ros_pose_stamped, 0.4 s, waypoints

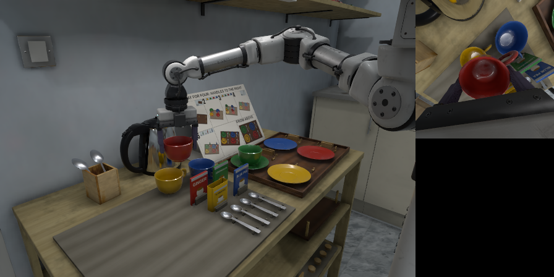R 704 281 161, 0 0 -100, -16 -99 0, 91. Base. Camera -16 559 461, 83 -44 -34, -47 -88 -1
pose: {position: {x: 0.7040, y: 0.2811, z: 0.1610}, orientation: {x: -0.997, y: 0.079, z: -0.002, w: 0.001}}
gripper: {position: 0.0912}
base: {forward: 0.0000, left: 0.0000, turn_left: 0.000}

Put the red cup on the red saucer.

pose: {position: {x: 0.7224, y: 0.1285, z: 0.1608}, orientation: {x: -0.997, y: 0.079, z: -0.001, w: 0.000}}
gripper: {position: 0.0812}
base: {forward: 0.0000, left: -0.0002, turn_left: 0.000}
